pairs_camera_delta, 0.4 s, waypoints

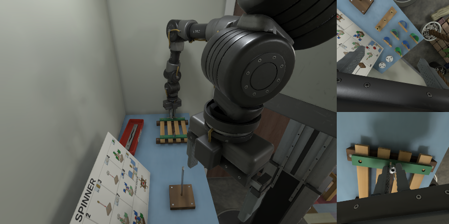R 26 27 1128, 1 85 53, 91 -23 35, 14. L 83 125 297, 1 85 53, 56 43 -71, 110. Base. Camera 687, -1 -85 -53

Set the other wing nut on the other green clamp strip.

R: position x=+0 y=+5 z=+3 rotation rx=+0.0 ry=-0.2 rz=+0.4 grip=-14 | L: position x=+1 y=+0 z=+0
